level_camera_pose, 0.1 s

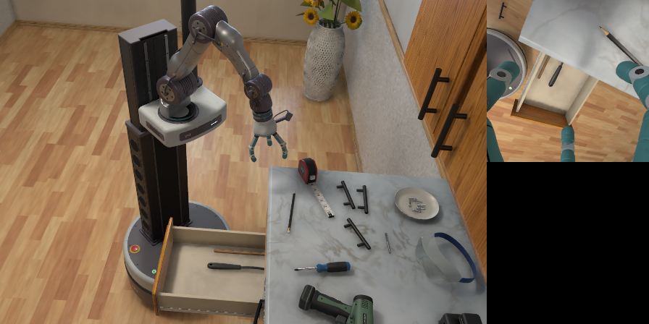R 129 984 1117, 22 96 -15, -7 -14 -99, 96, tips 0 -55 124, 47 27 123, -47 27 123. Camera 1461, 3 68 73, 100 -5 0
R532746529522596485493486401096t500500500i500500500m500500500

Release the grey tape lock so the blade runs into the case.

R544743533520597489510487401097
